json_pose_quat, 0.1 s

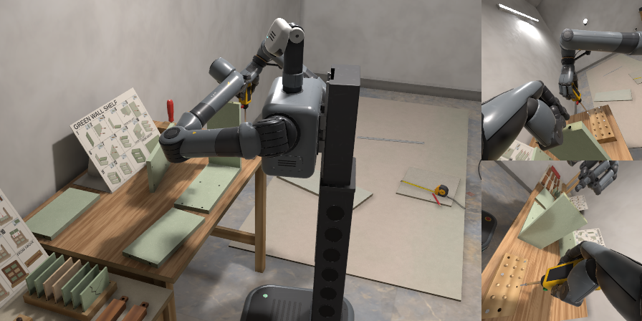R 293 -504 251, 22 -16 -96, 56 83 0, 36, tips 17 23 123, 26 74 125, 6 79 124, -15 73 121. L 299 -284 343, -3 -34 -94, -16 93 -33, 0, tips 23 -43 81, 23 -47 124, 6 -44 75, -13 -41 67. Base. Camera -96 1562 1092, 17 -86 -48, -98 -19 -1
{"right": {"position": [0.293, -0.504, 0.251], "rotation": [0.130, 0.292, 0.947, -0.042], "gripper": 0.036, "thumb": [0.017, 0.023, 0.123], "index": [0.026, 0.074, 0.125], "middle": [0.006, 0.079, 0.124], "ring": [-0.015, 0.073, 0.121]}, "left": {"position": [0.299, -0.284, 0.343], "rotation": [0.029, 0.076, -0.982, 0.169], "gripper": 0.000, "thumb": [0.023, -0.043, 0.081], "index": [0.023, -0.047, 0.124], "middle": [0.006, -0.044, 0.075], "ring": [-0.013, -0.041, 0.067]}, "base": [0.000, 0.000, 0.000]}

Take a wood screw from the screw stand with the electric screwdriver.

{"right": {"position": [0.293, -0.504, 0.252], "gripper": 0.022, "thumb": [0.026, 0.077, 0.091], "index": [0.023, 0.035, 0.109], "middle": [0.006, 0.058, 0.118], "ring": [-0.017, 0.072, 0.121]}, "left": {"position": [0.299, -0.283, 0.343], "thumb": [0.023, -0.044, 0.081], "index": [0.024, -0.047, 0.123], "middle": [0.006, -0.044, 0.076], "ring": [-0.013, -0.040, 0.067]}}
